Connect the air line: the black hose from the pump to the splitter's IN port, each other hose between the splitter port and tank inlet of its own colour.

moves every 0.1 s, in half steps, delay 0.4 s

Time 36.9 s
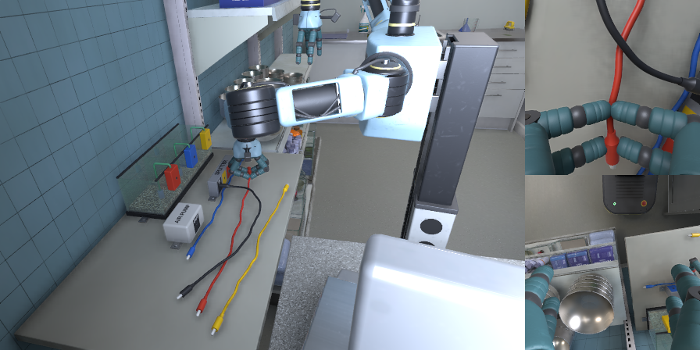C530 R534553529500600500464500407112t519434631i519566631m481566631r481434631e591503579 L482630469501600497401500487000t519506607i519492608m481489607r481511607e491552399

L498502513500448500500
L499500509502448501500e498498511
L501500506502448501500
L501498506500448500500
L501498506500446500500
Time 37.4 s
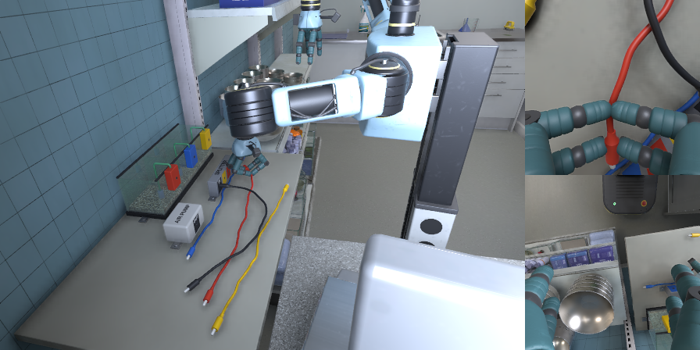C530 R534553529500600500464500407112t519434631i519566631m481566631r481434631e592503579 L481631474502600497412500453000t519506607i519492608m481489607r481511607e490553403

L499498504500446500500
L501500503500446500500
L502500501500448500500
L502500501500450500500
L501500503500452500500
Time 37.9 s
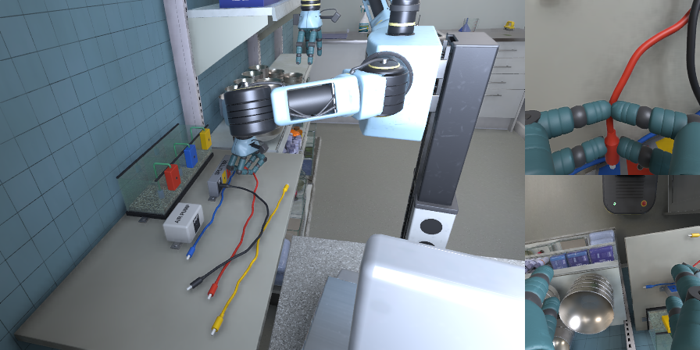C530 R534553529500600500464500407112t519434631i519566631m481566631r481434631e591503579 L481631476503600498434500425000t519506607i519492608m481489607r481511607e490553404

L498502503500458500500
L497506505500464500500
L492512504500474500500
L491518503500482500500e498502511
L492516502e498500511
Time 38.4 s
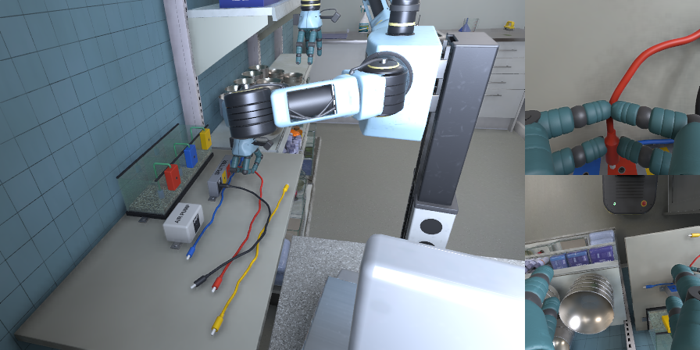C530 R534553529500600500464500407112t519434631i519566631m481566631r481434631e591503579 L481631476503600499464500407000t519506607i519492608m481489607r481511607e490554404

Le499502504
hold
hold
hold
hold
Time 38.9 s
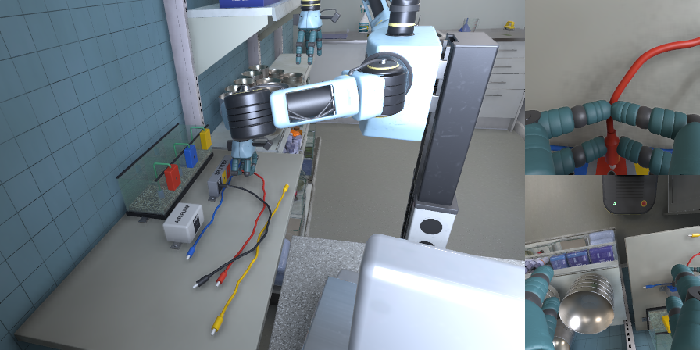C530 R534553529500600500464500407112t519434631i519566631m481566631r481434631e592503579 L479634477503600499478500402000t519505607i519492608m481489607r481511607e490555406

L501500498499502504500
L500500500502504508500t500488490
L500500500502504511500
L499500502502506511500
L496498502
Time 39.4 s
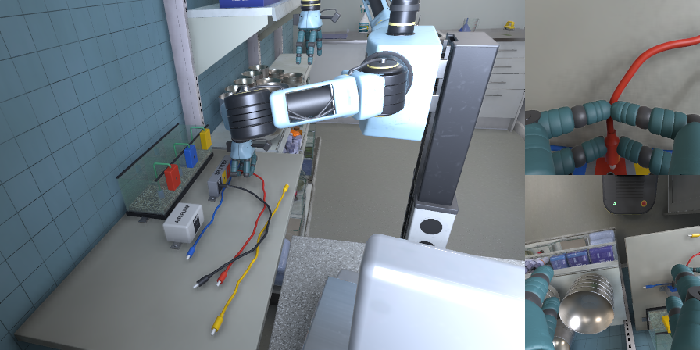C530 R534553529500600500464500407112t519434631i519566631m481566631r481434631e591503579 L478634477503600500478500402000t519505607i519492608m481489607r481511607e490555406

L493498503
L491498503
L489500502
L486500503
L483500503
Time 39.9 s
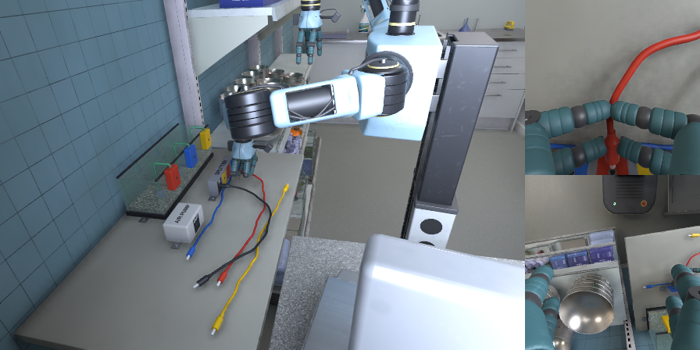C530 R534553529500600500464500407112t519434631i519566631m481566631r481434631e591503579 L478634477497600500475500403000t519505607i519492609m481489607r481511607e490555405

L483498503
L482498502
L479498502
L478498504
L477498506
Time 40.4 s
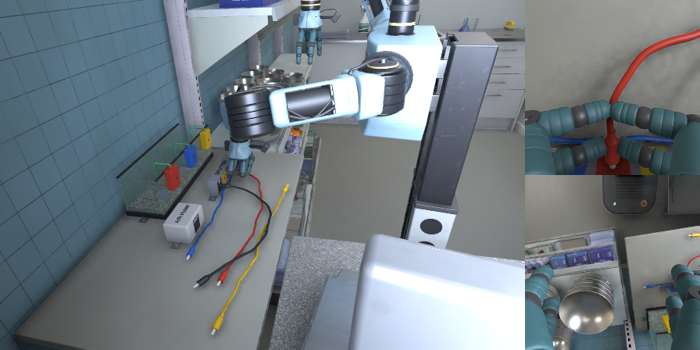C530 R534553529500600500464500407112t519434631i519566631m481566631r481434631e591503579 L475634478497600500475500403000t519505607i519492609m481489607r481511607e490555406

L475498505
hold
L483500503
hold
hold
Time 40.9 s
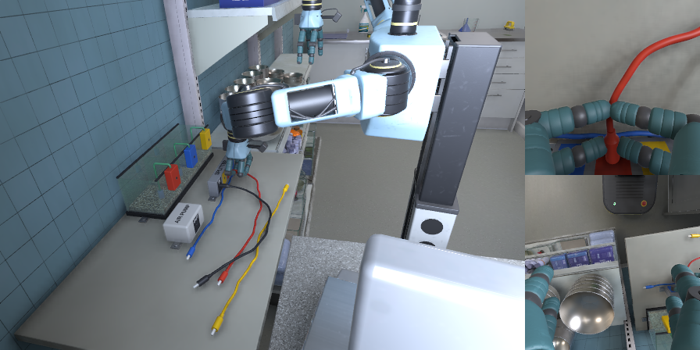C530 R534553529500600500464500407112t519434631i519566631m481566631r481434631e591503579 L473634478497600500475500403000t519505607i519492609m481489607r481511607e490556408

hold
L489500502
L494500501
L500500500
L506500499
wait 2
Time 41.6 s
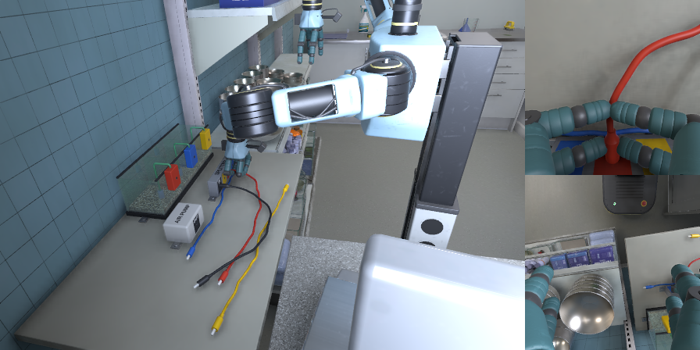C530 R535553529500600500464500407112t519434631i519566631m481566631r481434631e591503579 L473634478496600501475500403000t519505607i519492609m481489607r481511607e490556407

L504498498
hold
hold
hold
L503498499r500482483
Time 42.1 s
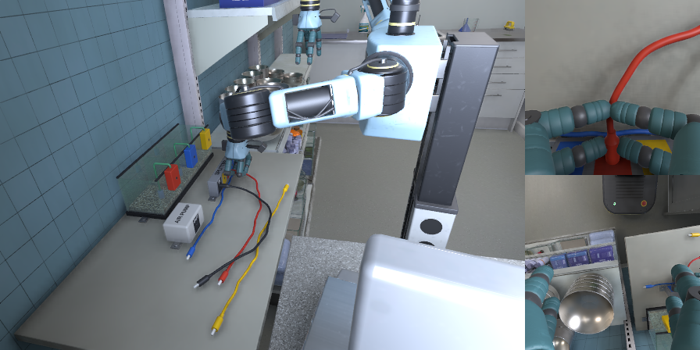C530 R533553529500600500464500407112t519434631i519566631m481566631r481434631e591503579 L473634478497600501475500403000t519505607i519492609m481489607r481511607e490555407

Lt500494494i500514486m500514488r500487489
Lt500504500i500502496m500503497r500497497
Lt500512502i500492500m500495501r500506501
Lt500513503i500489501m500493502r500507502
L501498498t500511503i500489501m500493502r500507502
Lt500504501i500495501m500496501r500504501
Lm500499500r500501500
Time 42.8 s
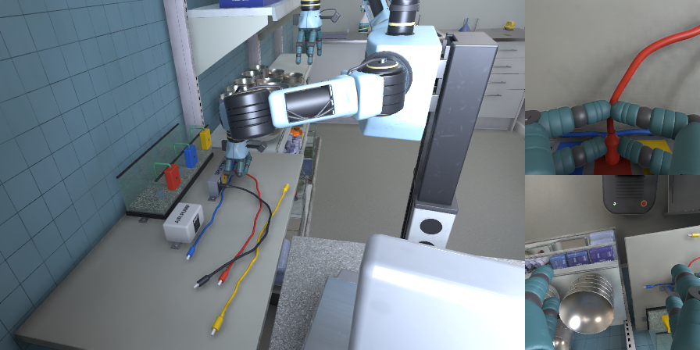C530 R534553529500600500464500407112t519434631i519566631m481566631r481434631e592503579 L473634478497600500475500403000t519507606i519492608m481488608r481512607e490555407

Lt500499500
hold
L506490499
L511476498e499486497
L522462493500508500500e501478488
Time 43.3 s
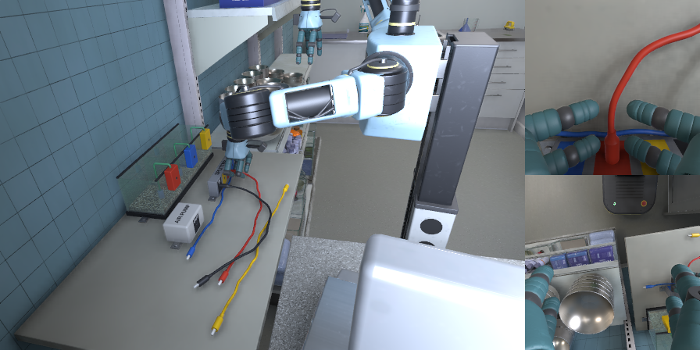C530 R534553529500600500464500407112t519434631i519566631m481566631r481434631e591503579 L473634478497600500475500403021t519519609i519481609m481481609r481518609e490555407

L533452487500520500500e503472478
L541456479499532497500
L541470475499542497500
L540486474499548497500
L538496473498552499500
L537500474498554499500
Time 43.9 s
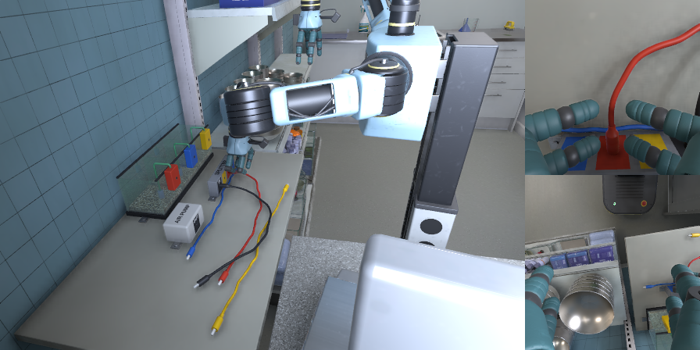C530 R534553529500600500464500407112t519434631i519566631m481566631r481434631e592503579 L476628477497600501470500405020t519518609i519481609m481481609r481518609e490552403

L537500474498554499500
L537500474497554498500
L536502472497552498500
L536502472497552498500
L535502473499552497500e508494478
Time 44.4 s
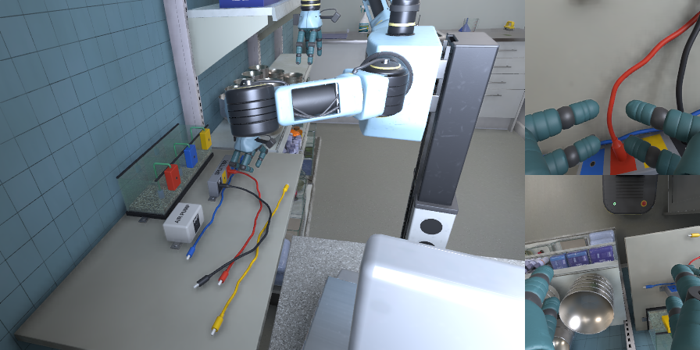C530 R534553529500600500464500407112t519434631i519566631m481566631r481434631e591503579 L483626472498600501440500420020t519518609i519481609m481481609r481518609e492551398

L537500474499554497500
L537500474498554499500
L538502473498554499500
L537502474498552499500
L537502474498552499500
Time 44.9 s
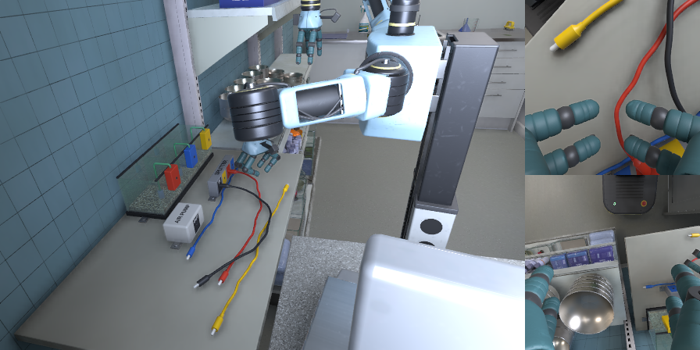C530 R534553529500600500464500407112t519434631i519566631m481566631r481434631e591503579 L490626467499600500416500446020t519518609i519481609m481481609r481518609e494550393

L537500474497552501500
L537500474497554501500
L537500474497554501500
L535500473498552499500
L534502475498550499500e507496486
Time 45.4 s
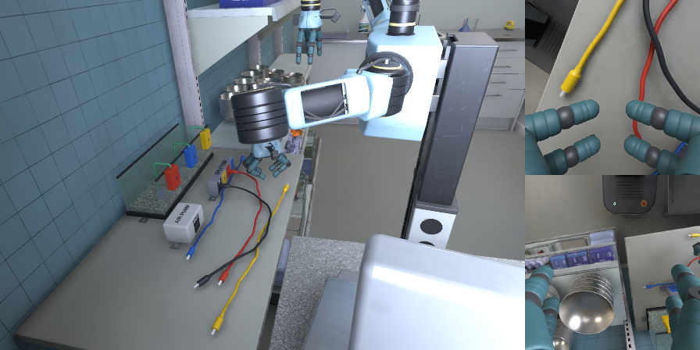C530 R534553529500600500464500407112t519434631i519566631m481566631r481434631e591503579 L497627462500600500402500479020t519518609i519481609m481481609r481518609e496550389

L533504477498546499500e506496487
L528508480497540501500e506494492
L523514484497532501500
L517520490497520501500
L512522494498512499500
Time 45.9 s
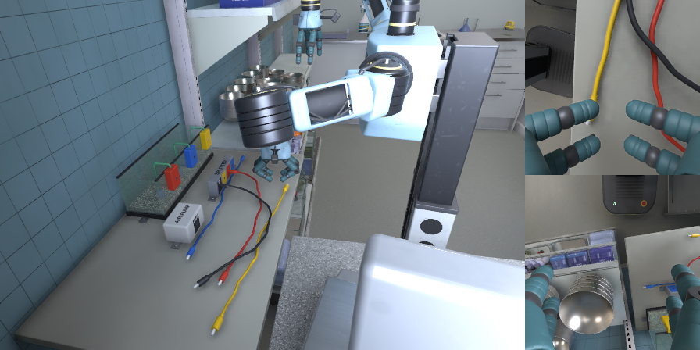C530 R534553529500600500464500407112t519434631i519566631m481566631r481434631e591503579 L504627457500600498401500514020t519518609i519481609m481481609r481518609e498550385

L507516497500506500500
hold
hold
hold
hold
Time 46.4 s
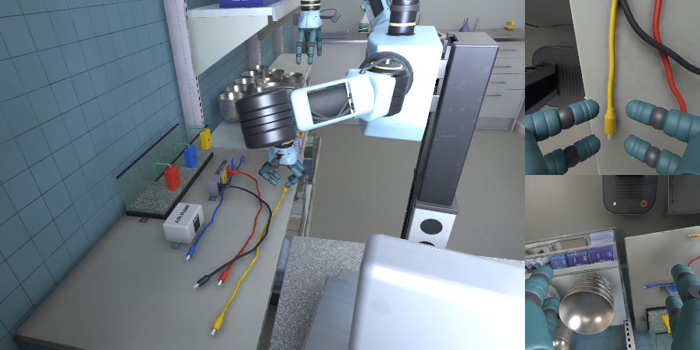C530 R534553529500600500464500407112t519434631i519566631m481566631r481434631e591503579 L507630455499600497405500532020t519518609i519481609m481481609r481518609e498550385

L503514499
L500528500
L500540500
L500544500
L503540499
L503532499
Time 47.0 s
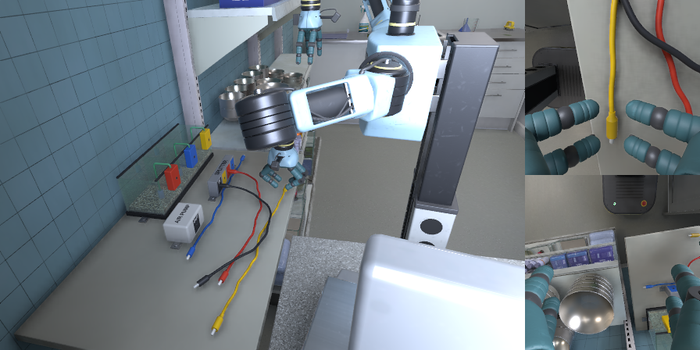C530 R534553529500600500464500407112t519434631i519566631m481566631r481434631e591503579 L507632455499600497405500532020t519518609i519481609m481481609r481518609e497551385

L503520499
hold
Lt500495500i500505500m500504501r500496501
hold
hold
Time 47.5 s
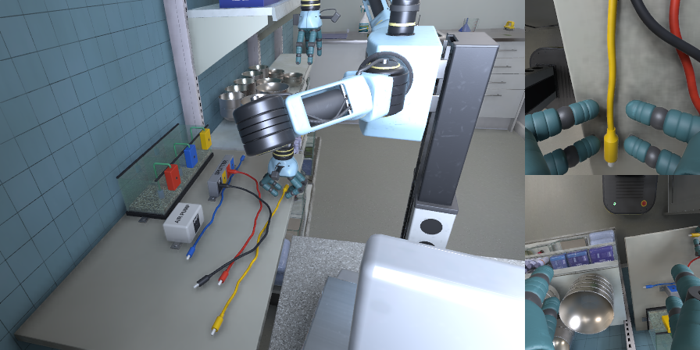C530 R534553529500600500464500407112t519434631i519566631m481566631r481434631e591503579 L507639455499600497405500532020t519518609i519482609m481482608r481518608e497554387

Lt500496501i500504501m500503502r500497502
Lt500496501i500504501m500498502r500499502
Lt500496501i500504501r500502502
Lt500496501i500504501
Lt500496501i500504501
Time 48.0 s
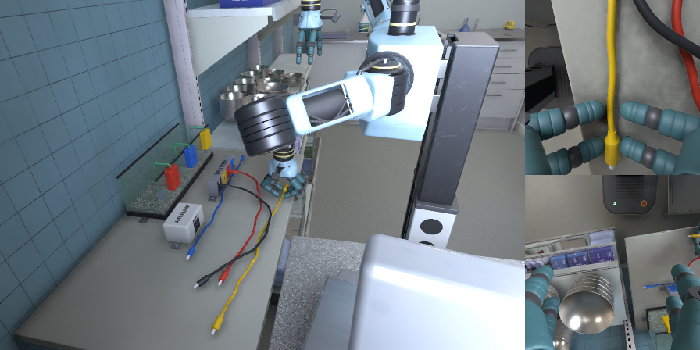C530 R534553529500600500464500407112t519434631i519566631m481566631r481434631e591503579 L507639455499600498405500532010t519513608i519487608m481486607r481514607e497554387

Lt500496501i500504501
Lt500498498i500504498m500503499r500497499
Lt500492493i500512490m500512492r500488492
Lt500488488i500519482m500519484r500481484
Lt500486487i500520480m500519483r500481483
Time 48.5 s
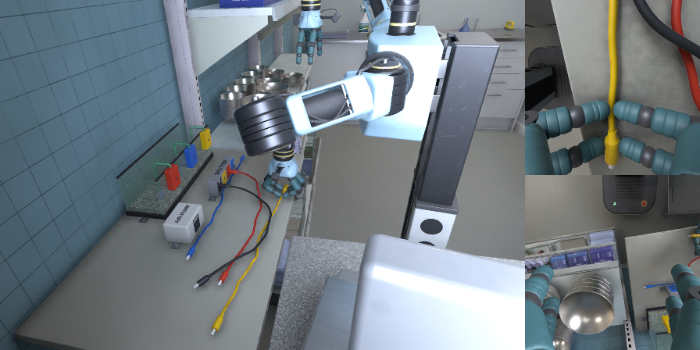C530 R534553529500600500464500407112t519434631i519566631m481566631r481434631e591503579 L507639455499600498405499532001t519507609i519491609m481486608r481514608e497554387

Lt500487488i500520481m500518484r500482484
Lt500487489i500519482m500518485
hold
hold
L502490497
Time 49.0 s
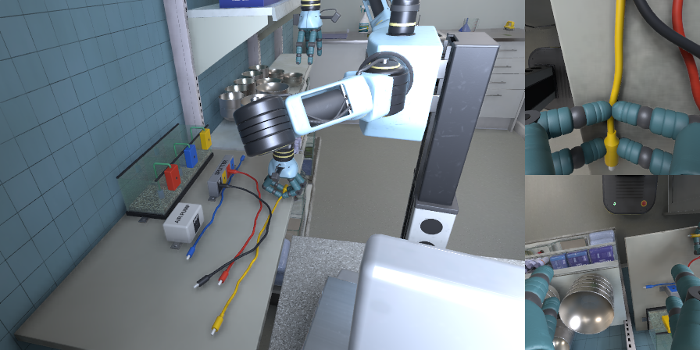C530 R534553529500600500464500407112t519434631i519566631m481566631r481434631e591503579 L507640455499600498405500532000t519506607i519492607m481488606r481511606e497555387

L501472498
L491450503500492500500
L480436508500480500500
L467446513500468500500
L456466518500458500500
L446484521500452500500
L444496522500450500500
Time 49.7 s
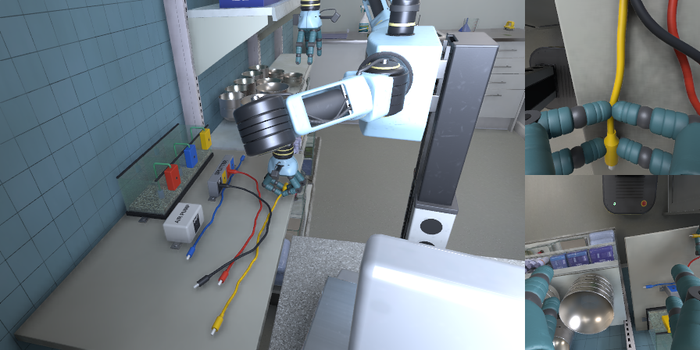C530 R533553529500600500464500407112t519434631i519566631m481566631r481434631e591503579 L506635455499600497405500531000t519506607i519492607m481488606r481511606e497552386

L444500522500450500500e487498525
L445502523500450500500e486494527
L445502523500450500500e487498530
L446502521500448500500
L450502519500448500500
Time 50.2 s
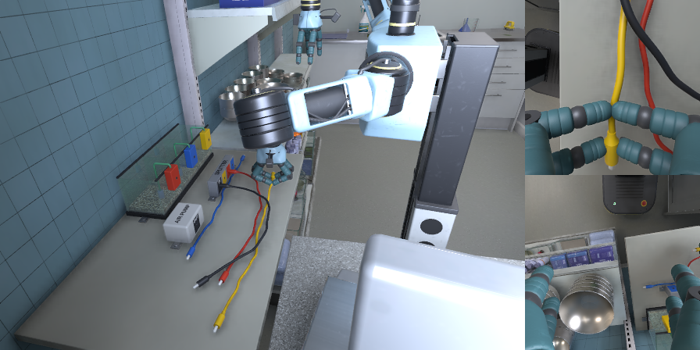C530 R534553529500600500464500407112t519434631i519566631m481566631r481434631e591503579 L497630459500600497400500502000t519506607i519492607m481488606r481511606e496551388

L457502517501448503500
L467500513501450503500
L473500511501450503500
L481500506500450500500
L488500504500450500500
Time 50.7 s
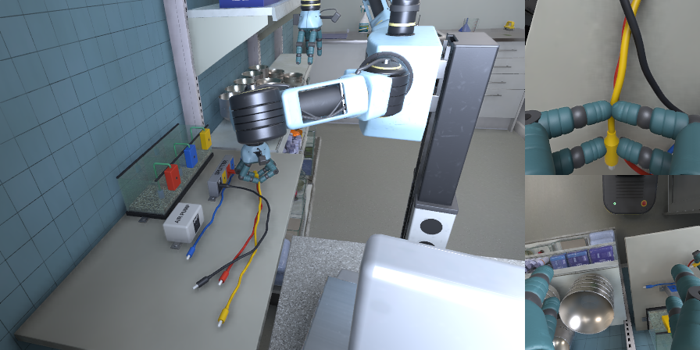C530 R534553529500600500464500407112t519434631i519566631m481566631r481434631e591503579 L486631463502600497405501468000t519506607i519492608m481488606r481511606e494551393

L491498503500448500500
L493498503500448500500
L493498503500448500500e497496508
L493500503500450500500
L493498503502450501500
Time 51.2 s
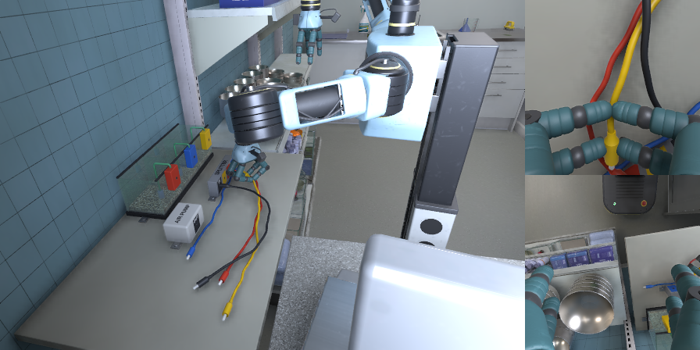C530 R534553529500600500464500407112t519434631i519566631m481566631r481434631e592503579 L481631465502600498422500438000t519506607i519492608m481488606r481510606e493552394

L495500504500450500500
L493500503500452500500
L493500503500454500500
L493502503500460500500
L493506503500466500500
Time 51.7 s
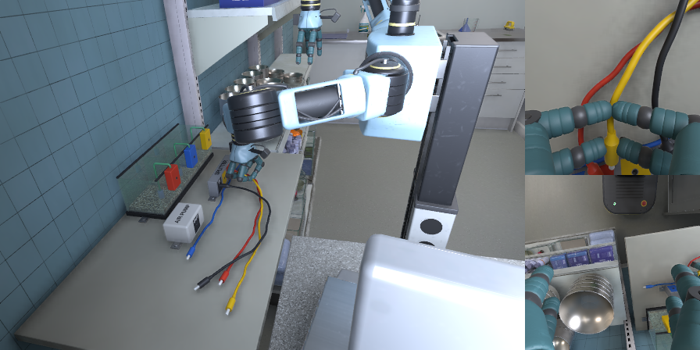C530 R534553529500600500464500407112t519434631i519566631m481566631r481434631e591503579 L480631466503600499447500415000t519506607i519492608m481488606r481510606e493552395

L491512503500476500500
L488518504499484502500
hold
L494508501
L498502499
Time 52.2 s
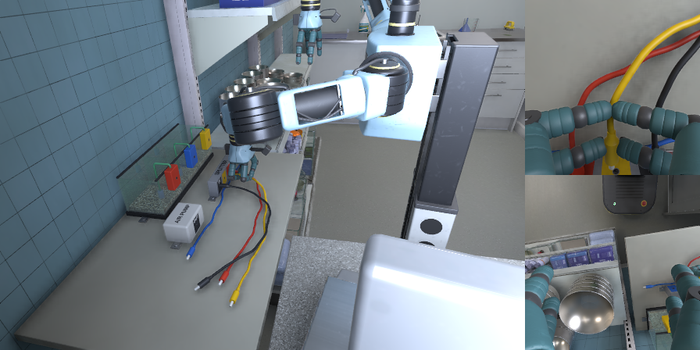C530 R534553529500600500464500407112t519434631i519566631m481566631r481434631e591503579 L478632466503600499473500404000t519506607i519492608m481488606r481510606e493553396

hold
hold
L500500500502500504500
L499502502504500508500
L496502502
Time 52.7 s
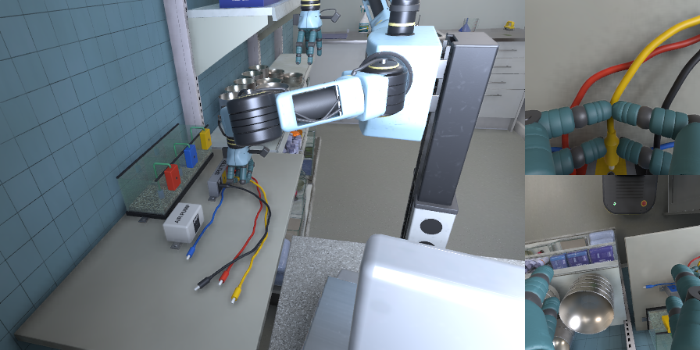C530 R534553529500600500464500407112t519434631i519566631m481566631r481434631e591503579 L476634467503600499478500402000t519506607i519492608m481488606r481510606e492554397

L492500502503500507500
L489498502
L486498503
L485498504
L483500503
L483500503
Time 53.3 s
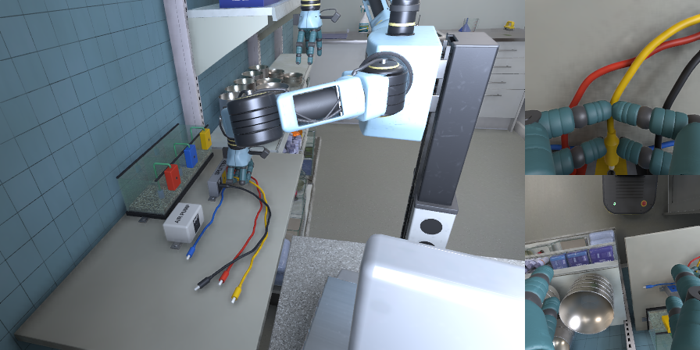C530 R534553529500600500464500407112t519434631i519566631m481566631r481434631e591503579 L475634467499600501478501402000t519506607i519492608m481488606r481510606e493554396

L483498503
L481498504
L479498505m500519484
L478498504
L475498505
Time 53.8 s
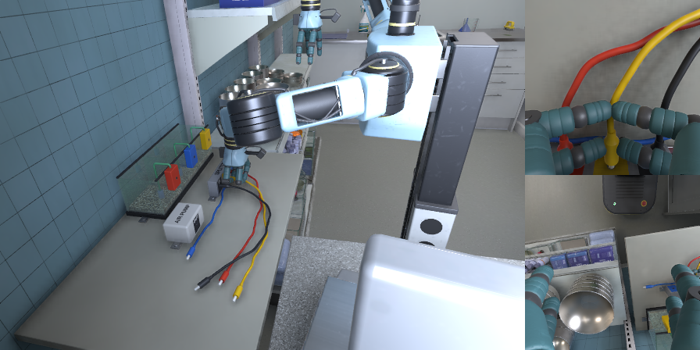C530 R534553529500600500464500407112t519434631i519566631m481566631r481434631e591503579 L473634468499600501478501402000t519506607i519492608m481488606r481510606e492554397

hold
Lr500482484
hold
hold
L490500500
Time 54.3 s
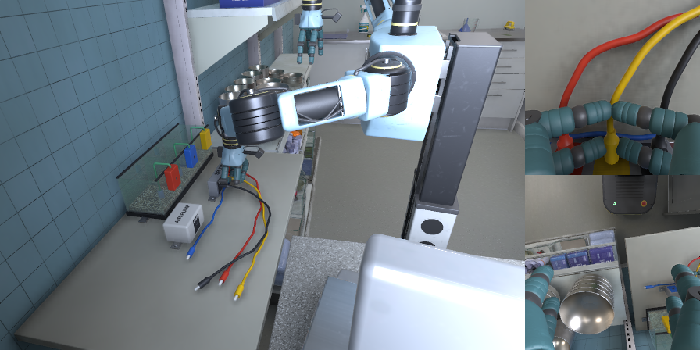C530 R535553529500600500464500407112t519434631i519566631m481566631r481434631e591503579 L471634468498600501478501402000t519506607i519492608m481488607r481510607e492555399

L497500501m500519483
L503500499
L507498497e499492502
L507498497
hold
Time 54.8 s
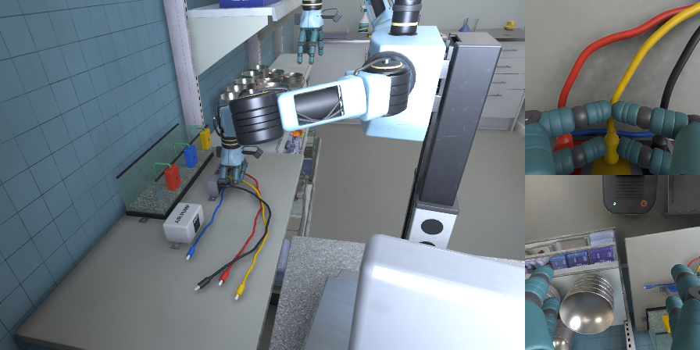C530 R535553529500600500464500407112t519434631i519566631m481566631r481434631e591503579 L470634468498600501478501403000t519506607i519492608m481488607r481510607e492555398

hold
hold
L506500499
hold
hold
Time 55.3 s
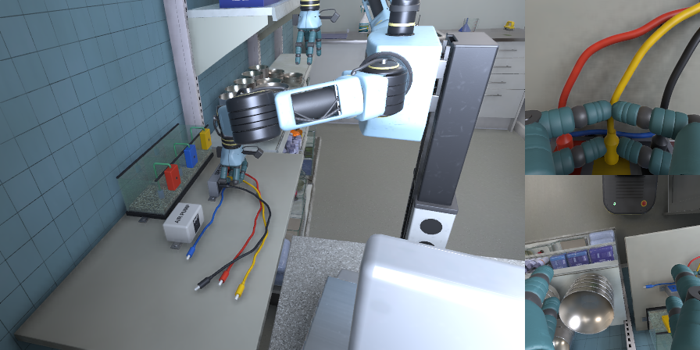C530 R533554529500600500464500407112t519434631i519566631m481566631r481434631e591503579 L471634468498600501478501402000t519506607i519492608m481488607r481510607e492554398

Lt500493493i500514487m500514489r500487489
L503498499t500503499i500501496m500503497r500498497
Lt500511502i500491501m500495502r500506502
Lt500512502i500489501m500494502r500508502
Lt500510502i500489501m500494502r500507502
Lt500504501i500495501
Lm500499501r500502501
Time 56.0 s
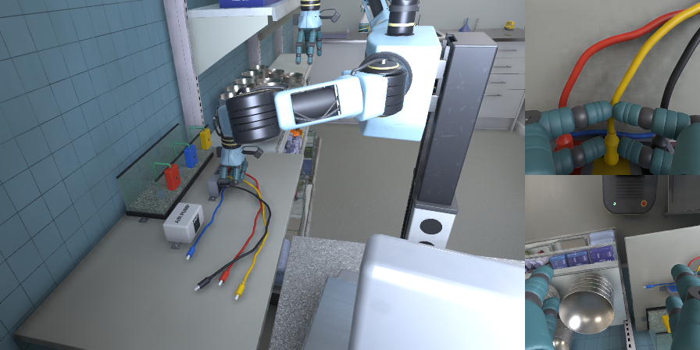C530 R534553529500600500464500407112t519434631i519566631m481566631r481434631e592503579 L471634468499600501478501402003t519510607i519490607m481487607r481512607e492554398

L501500498t500499500
L502498497
L507484497
L511468498500502500500r500501501
L517444504500510500500
L521430512498520499500
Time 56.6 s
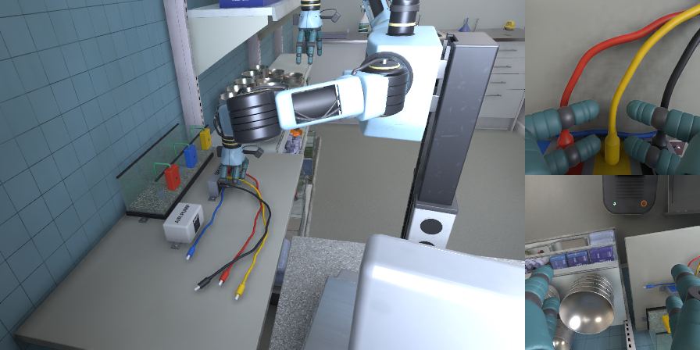C530 R534553529500600500464500407112t519434631i519566631m481566631r481434631e592503579 L471634468498600501478501402021t519518609i519481609m481482609r481518609e492554398

L516438526498532499500r500499500
L511460534499542497500m500500499
L505480542499548497500
L501492544499552497500
L501496544498552499500
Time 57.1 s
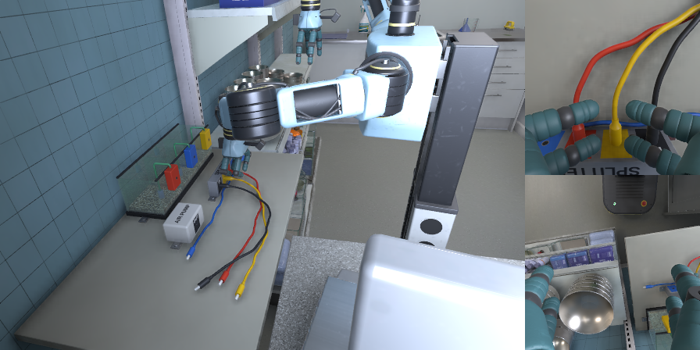C530 R534553529500600500464500407112t519434631i519566631m481566631r481434631e591503579 L473625469499600501470500405020t519518609i519481609m481482610r481519609e492550397

L501498544500552500500e487498547
L500498546500552500500e493494549
L500498546500552500500e492498548
L500498546500552500500e493502549
L501498544500552500500
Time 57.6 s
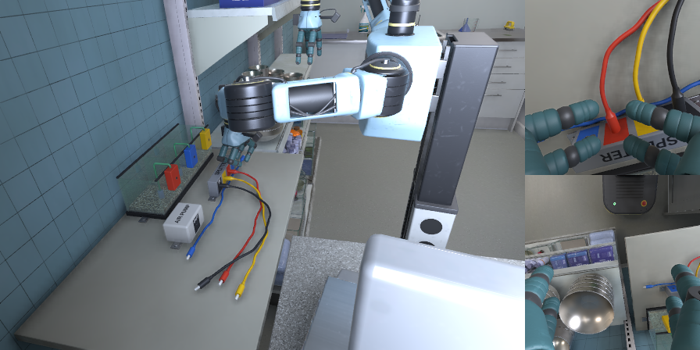C530 R534553529500600500464500407112t519434631i519566631m481566631r481434631e591503579 L474622478501600500440500420020t519518609i519481609m481482609r481518609e490550405

L501500544500552500500
L501500544500552500500
L500498546500552500500
L500498546499552502500
L498498545499552502500
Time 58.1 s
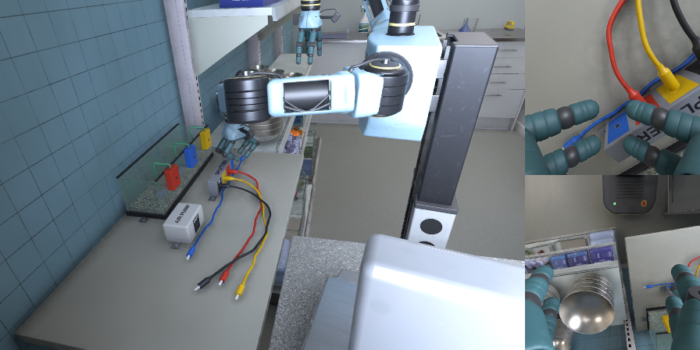C530 R534553529500600500464500407112t519434631i519566631m481566631r481434631e591503579 L473622487501600499416500446020t519518609i519481609m481482609r481518609e489550414

L499500543499552502500
L501500544500552500500
L501500544500552500500e505498552
L499502543500550500500e508498549
L499506540499548502500e509502547
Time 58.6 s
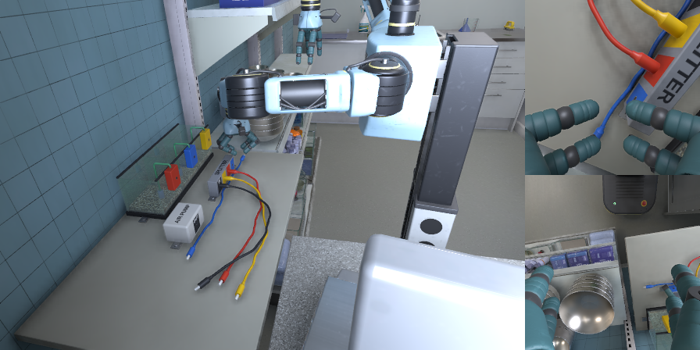C530 R534553529500600500464500407112t519434631i519566631m481566631r481434631e592503579 L473622496501600498402500478020t519518609i519481609m481482609r481518609e489551424

L501522534499540502500
L502538526499532502500
L501544516
L501544506502510501500
hold
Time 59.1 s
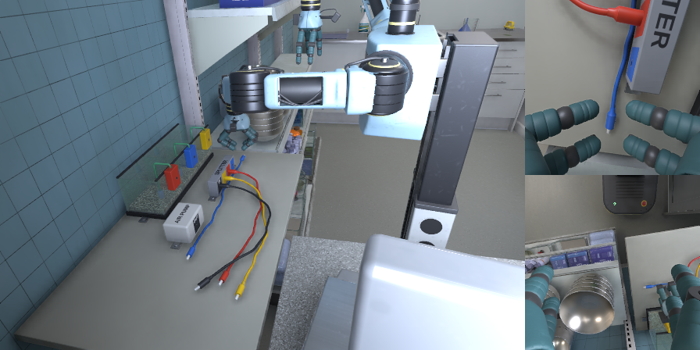C530 R534554529500600500464500407112t519434631i519566631m481566631r481434631e591503579 L473623504500600497401500512020t519518609i519481609m481482609r481518609e490552433

L501516498
hold
hold
hold
L501514498
